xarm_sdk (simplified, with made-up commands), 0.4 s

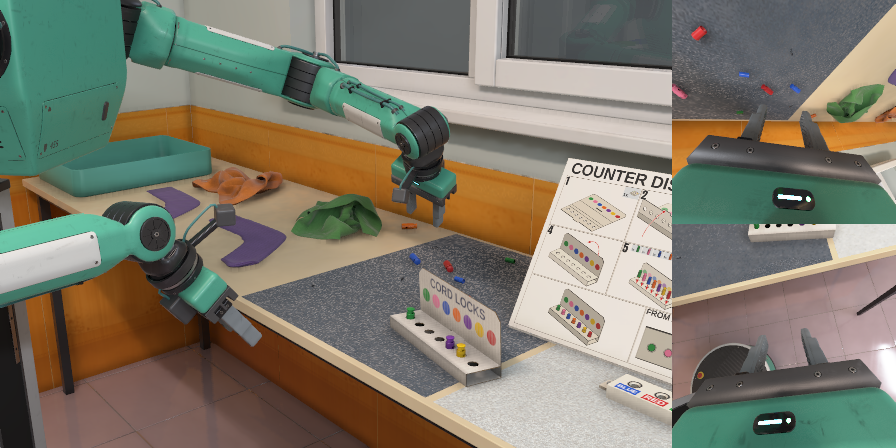R 444 -190 114, 42 46 -78, 74 -68 0, 49. L 650 299 141, -2 56 -83, -86 41 29, 49. Camera 766 -1111 552, -19 94 -29, 98 19 -2
right.set_servo_cartesian([443.7, -190.0, 113.6, -179.8, -38.6, 47.3])
right.set_gripper_position(382)
left.set_servo_cartesian([649.5, 298.8, 141.4, 160.6, 28.3, -124.9])
left.set_gripper_position(380)

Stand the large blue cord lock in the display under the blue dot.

right.set_servo_cartesian([443.6, -189.9, 113.4, -179.9, -38.5, 47.4])
left.set_servo_cartesian([644.8, 343.8, 109.0, 172.7, 32.9, -88.6])
